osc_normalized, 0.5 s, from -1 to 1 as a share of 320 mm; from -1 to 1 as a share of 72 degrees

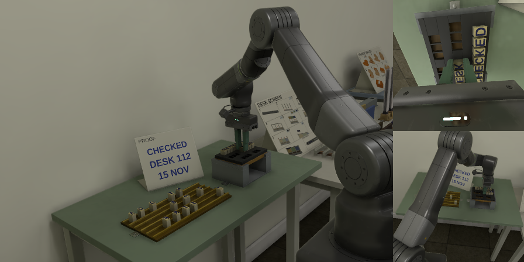R 631 -318 108, 0 0 -100, 100 0 0, 19. Base. Camera -202 784 609, 66 -69 -30, -73 -68 -6

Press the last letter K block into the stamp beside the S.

[0.003, -0.002, 0.024, -0.003, -0.001, 0.000, 0.39, 0.000, 0.000, 0.000]
